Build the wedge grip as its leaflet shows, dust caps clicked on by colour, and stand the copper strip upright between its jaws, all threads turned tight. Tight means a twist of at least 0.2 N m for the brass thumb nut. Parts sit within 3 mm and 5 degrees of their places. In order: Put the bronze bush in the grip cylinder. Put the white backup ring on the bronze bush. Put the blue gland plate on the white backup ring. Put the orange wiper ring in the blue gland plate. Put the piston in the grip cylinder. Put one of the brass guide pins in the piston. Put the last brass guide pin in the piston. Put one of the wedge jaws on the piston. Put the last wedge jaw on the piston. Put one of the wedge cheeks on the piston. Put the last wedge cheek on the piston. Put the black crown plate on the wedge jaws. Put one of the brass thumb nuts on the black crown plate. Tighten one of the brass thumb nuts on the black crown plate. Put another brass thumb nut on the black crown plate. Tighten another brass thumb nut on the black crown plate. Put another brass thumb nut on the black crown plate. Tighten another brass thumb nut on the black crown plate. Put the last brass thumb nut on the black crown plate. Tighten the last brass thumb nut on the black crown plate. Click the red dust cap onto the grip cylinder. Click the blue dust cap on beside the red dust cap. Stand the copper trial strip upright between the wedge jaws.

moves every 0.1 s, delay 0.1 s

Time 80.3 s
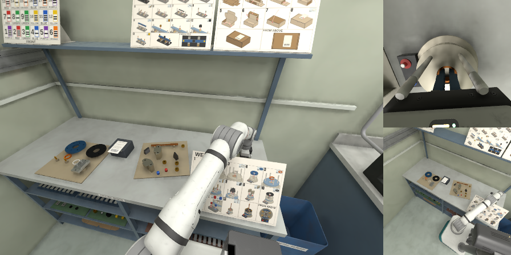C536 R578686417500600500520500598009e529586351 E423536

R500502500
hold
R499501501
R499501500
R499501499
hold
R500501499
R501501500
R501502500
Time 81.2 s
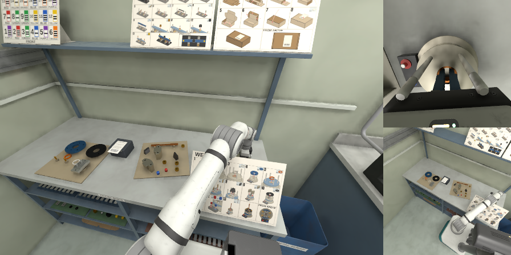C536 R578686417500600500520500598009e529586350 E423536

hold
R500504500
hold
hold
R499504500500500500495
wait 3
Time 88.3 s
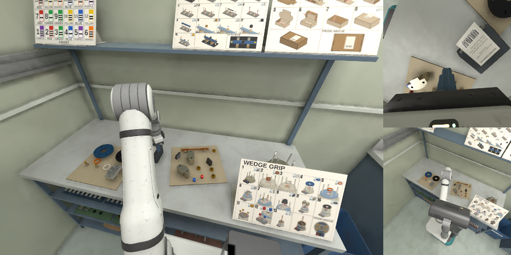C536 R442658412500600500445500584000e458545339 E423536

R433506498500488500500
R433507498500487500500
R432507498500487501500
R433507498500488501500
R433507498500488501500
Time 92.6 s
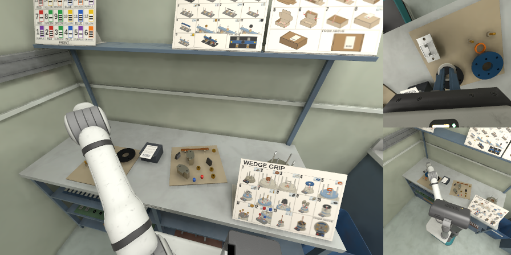C536 R375654410499600500411499546009e424562340 E423536

hold
hold
hold
R500500500
B499500500
B498500500
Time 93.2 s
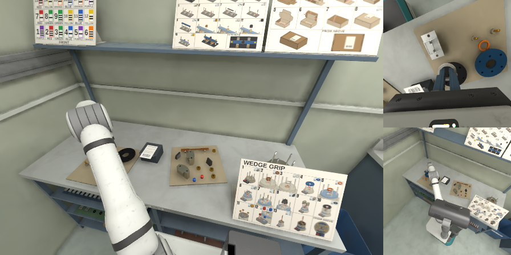C536 R378654410500600500411500546009e427560340 E423536

B496500500
B495500500
B493500500
B492500500
B491500500
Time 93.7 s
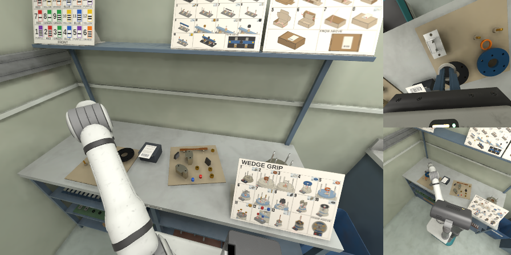C536 R378654410500600500411500546009e427560340 E423536

B490500500
B490500500
B490500500
B489500499
B489500499
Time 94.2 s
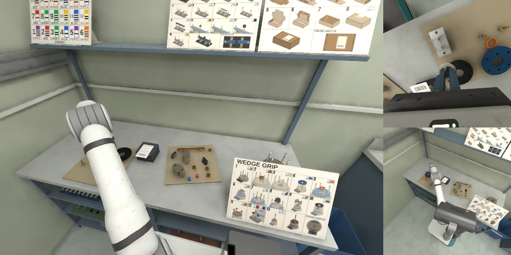C536 R378654410500600500411500546009e427560340 E423536

B490500499
B491500499
B492500499
B494500499
B495500499
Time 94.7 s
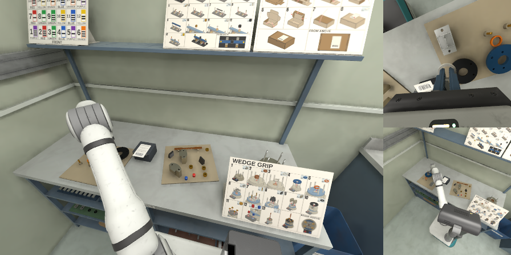C536 R378654410500600500411500546009e427560340 E423536

B496500499
hold
B496500499
B487500499
B475500499
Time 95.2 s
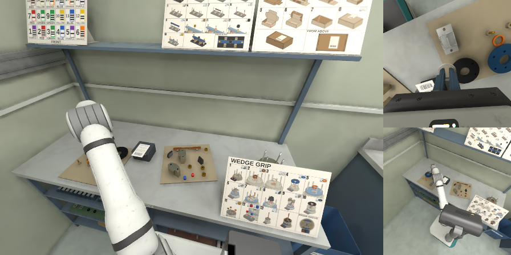C536 R378654410500600500411500546009e427560340 E423536

B464500499
B456500499
B451500498
B449500498
B452500498
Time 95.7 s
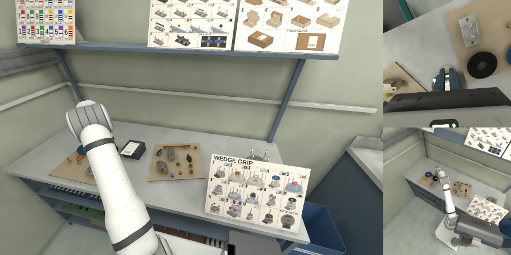C536 R378654410500600500411500546009e427560340 E423536

B458500498
B468500498
B480500498
hold
hold
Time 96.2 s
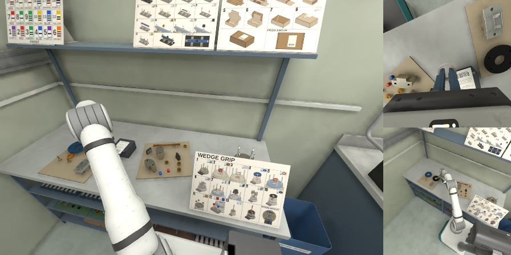C536 R378653410500600500411500546009e426560340 E423536

hold
hold
B500500500
R501500500
R509500500500502500500
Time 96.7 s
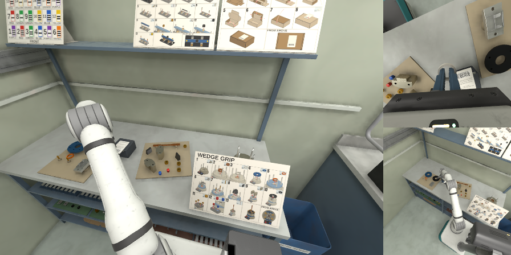C536 R378654410500600500411500546009e427560340 E423536

R520499500500504500500
R537499501500507500500
R551499501500509500500
R562499501500511500500
R566499501500512500500
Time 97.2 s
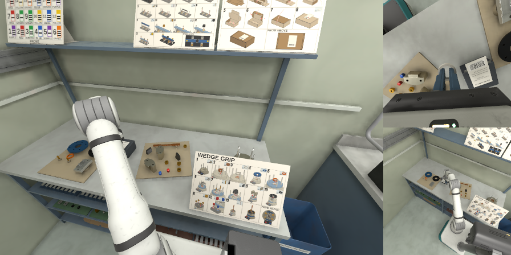C536 R395654410500600500417500556009e435554339 E423536

R568499502500513500500
R568499502500513500500
R568498501500512499500
R568499501500512499500
R568499501500512499500
